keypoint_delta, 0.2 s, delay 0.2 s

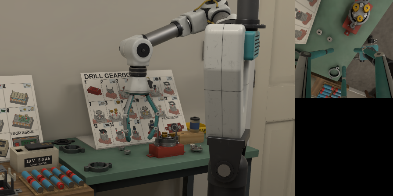R -24 411 1559, 0 100 -4, 51 -4 -86, 78, tips 0 -45 199, 39 23 199, -39 23 199. Base. Camera 500, 1 18 98, 100 -4 0

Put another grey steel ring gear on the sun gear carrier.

R416519427497496511502502503t500500500i500500500m499500500 B500500500
